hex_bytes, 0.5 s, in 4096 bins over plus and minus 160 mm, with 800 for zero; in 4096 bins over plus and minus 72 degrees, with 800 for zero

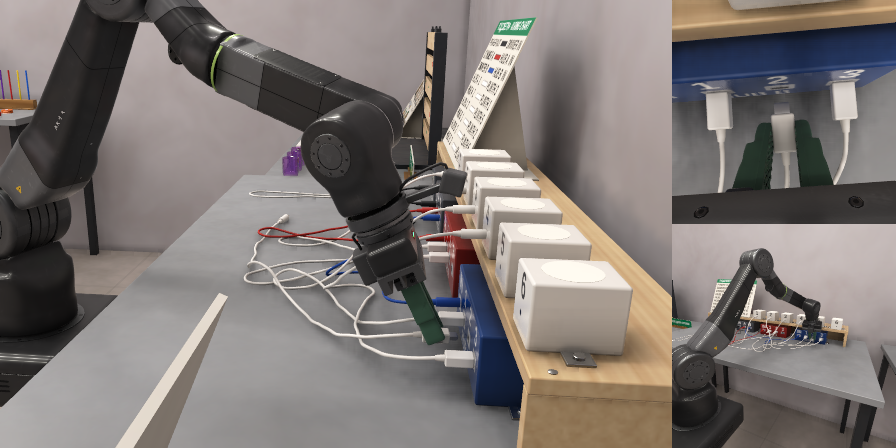R 111 314 663, 44 90 -5, -9 -1 -100, 17. Base. Camera 362, 0 28 96, 100 -1 0

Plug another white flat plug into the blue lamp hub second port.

7FD7FA809800800800E8D800800800
